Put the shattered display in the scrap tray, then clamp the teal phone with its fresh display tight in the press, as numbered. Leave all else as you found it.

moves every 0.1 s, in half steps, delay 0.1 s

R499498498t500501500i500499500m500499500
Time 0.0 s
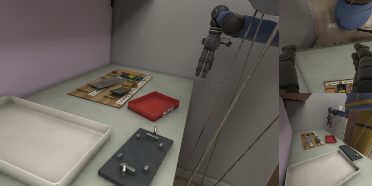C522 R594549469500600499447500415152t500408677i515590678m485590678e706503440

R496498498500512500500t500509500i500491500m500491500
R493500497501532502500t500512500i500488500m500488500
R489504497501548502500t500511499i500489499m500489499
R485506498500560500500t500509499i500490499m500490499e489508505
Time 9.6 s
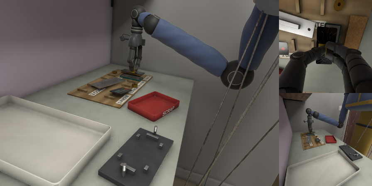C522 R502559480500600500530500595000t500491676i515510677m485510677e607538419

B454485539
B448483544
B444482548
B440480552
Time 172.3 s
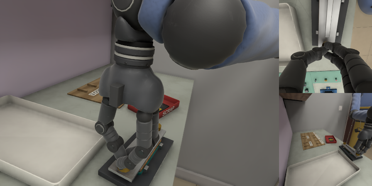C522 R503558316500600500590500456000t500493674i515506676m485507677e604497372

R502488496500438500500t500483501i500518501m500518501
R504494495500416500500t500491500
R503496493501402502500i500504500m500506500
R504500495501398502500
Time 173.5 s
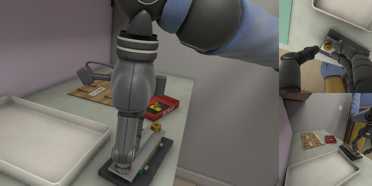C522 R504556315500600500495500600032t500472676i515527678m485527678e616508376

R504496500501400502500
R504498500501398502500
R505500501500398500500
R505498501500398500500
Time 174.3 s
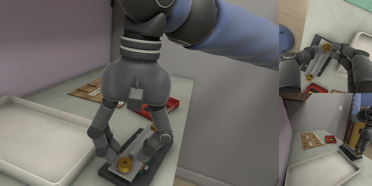C522 R505556316499600500400499498032t500472676i515527678m485527678e621511373

R501496502500446500500
R503496501500474500500
hold
R503498498
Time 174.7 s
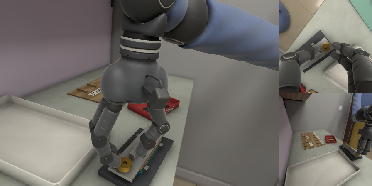C522 R505556316500600499406499465032t500472676i515527678m485527678e621510371

hold
hold
R501512502
R500526504
R502530503
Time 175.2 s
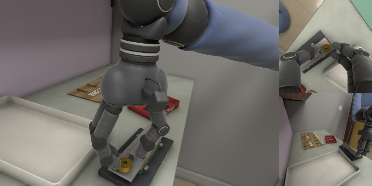C522 R505559317500600499406500465032t500472676i515527678m485527678e621510371

R502522499
R502510499
hold
hold
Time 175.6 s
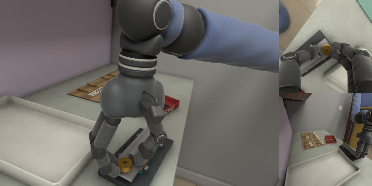C522 R505563317500600499406500465032t500472676i515527678m485527678e621511373

Rt500504500i500496500m500496500
Ri500495500m500495500
Rt500504500i500495500
Rt500504500i500495500m500495500
Rt500504500i500495500m500495500
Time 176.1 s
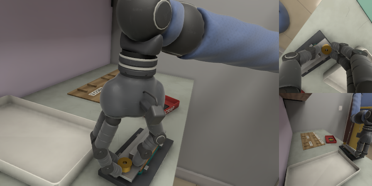C522 R505563317500600499406499465025t500475676i515523678m485523678e621511373

Rt500504500i500495500m500495500
Rt500504500i500499500m500501500
Rt500508497i500493497m500493497
R503498498t500518492i500485494m500485494
Rt500525487i500479491m500478491
R503496498501504502500m500480492
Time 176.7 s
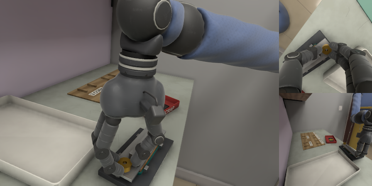C522 R505563317500600499406499465016t500480676i515519678m485519678e621511373

R503496498500520500500t500524489i500480492m500480492
R502496496500538500500
R502496496500546500500m500479492
R502496496500546500500
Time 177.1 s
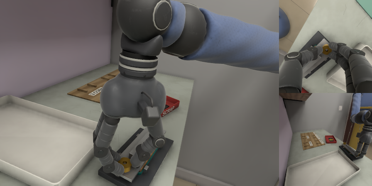C522 R505563317500600499402499479014t500481675i515517677m485519678e621511373

R502498499500490500500
Ri500483493m500477491
hold
hold
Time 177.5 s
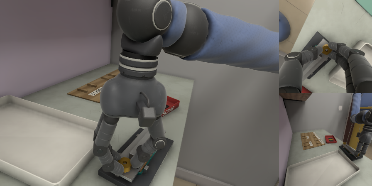C522 R505563317500600500402499481015t500481676i515517677m485519678e621511373

hold
R502496499t500516493i500488495m500486494
R502494499t500504499i500497499m500496499
R502482499t500499500i500501500m500501500
R504468502t500498500i500502500m500502500
R514462519500512500500t500497499i500503499m500503499
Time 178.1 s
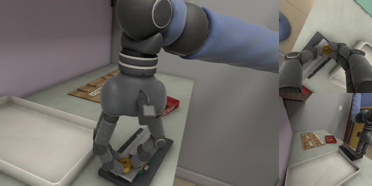C522 R505562317500600499402500482018t500479676i515519678m485521679e621511373

R529468543500522500500t500493500i500507500m500506500
R544484569500530500500i500507500
R551492588502536499500
R556500597502538499500i500503500
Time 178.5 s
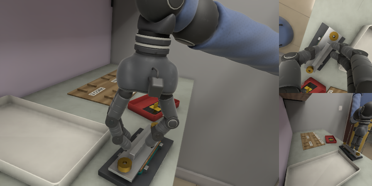C522 R511556328499600499400499499029t500473676i515525678m485526678e627516376

R554502596502538499500
R549502580502532496500
R538502563502526496500
R528504542502514499500t500499501
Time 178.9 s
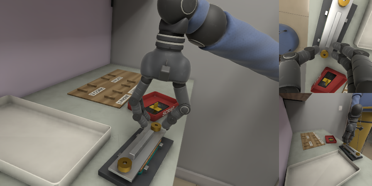C522 R522556347500600499403500525031t500472676i515527678m485526678e639525387

R517504527
R509502511502500499500
R504502502
hold
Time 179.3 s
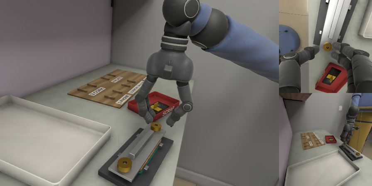C522 R525557352500600500404500529032t500471677i515527678m485526678e644527390

hold
hold
R497510499
R496522500
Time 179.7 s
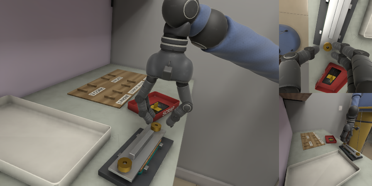C522 R525558353500600500404500529032t500471677i515527678m485526678e644527390

R498524501
R500518500
R502508499
hold
